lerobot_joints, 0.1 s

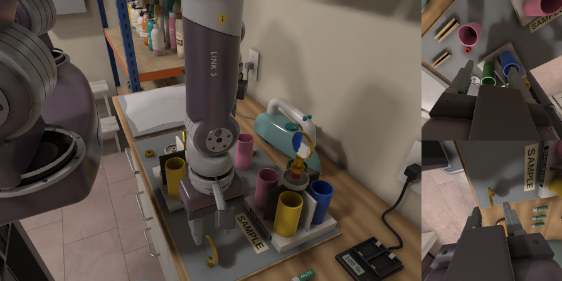R joints 12 16 53 112 -5 0 -96, 289 -238 1004, -1 0 -100, 100 -3 -1, 46. L joints -28 47 2 102 1 31 -18, 430 -11 1067, -2 0 -100, -71 -70 1, 71. Torso joints 898. Base. Camera 152 -543 1439, 34 74 -58, 91 -42 -1
{"right_j1.pos": 12.1, "right_j2.pos": 15.6, "right_j3.pos": 53.1, "right_j4.pos": 112.2, "right_j5.pos": -4.7, "right_j6.pos": -0.5, "right_j7.pos": -95.6, "right_grip.pos": 49, "left_j1.pos": -28.2, "left_j2.pos": 46.7, "left_j3.pos": 1.9, "left_j4.pos": 101.6, "left_j5.pos": 0.6, "left_j6.pos": 30.6, "left_j7.pos": -17.6, "left_grip.pos": 75, "t1.pos": 898.1, "forward.pos": 0.0, "left.pos": 0.0, "turn_left.pos": 0.0}

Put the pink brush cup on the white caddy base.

{"right_j1.pos": 12.2, "right_j2.pos": 15.6, "right_j3.pos": 53.1, "right_j4.pos": 112.2, "right_j5.pos": -4.7, "right_j6.pos": -0.4, "right_j7.pos": -95.6, "right_grip.pos": 49, "left_j1.pos": -24.8, "left_j2.pos": 54.5, "left_j3.pos": 0.7, "left_j4.pos": 91.9, "left_j5.pos": 0.1, "left_j6.pos": 33.1, "left_j7.pos": -20.5, "left_grip.pos": 78, "t1.pos": 898.1, "forward.pos": -0.2, "left.pos": 0.0, "turn_left.pos": 0.0}
